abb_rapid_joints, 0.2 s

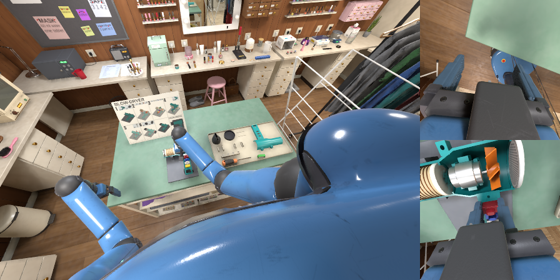R joints -19 19 81 0 -101 30, 529 -64 80, 0 0 -100, -19 -98 0, 29. L joints 23 8 105 0 -112 -23, 441 371 121, 1 0 -100, 1 -100 0, 94. Torso joints 827. Base. Camera 95 -30 860, 50 -23 -83, -42 -91 0
T_ROB_R: MoveAbsJ [-18.8,19.4,81.4,-0.2,-100.9,29.5], vmax, fine, tool0;
T_ROB_R: g_MoveTo 28.9;
T_ROB_L: MoveAbsJ [23.4,7.6,105.0,0.2,-112.4,-22.9], vmax, fine, tool0;
T_ROB_L: g_MoveTo 94.0;
Set_torso [826.7];
Set_base [0.0,0.0,0.0];

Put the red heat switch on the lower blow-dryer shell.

T_ROB_R: MoveAbsJ [-18.8,19.2,80.7,-0.3,-100.0,29.6], vmax, fine, tool0;
T_ROB_R: g_MoveTo 0.0;
Set_base [0.1,0.1,0.0];
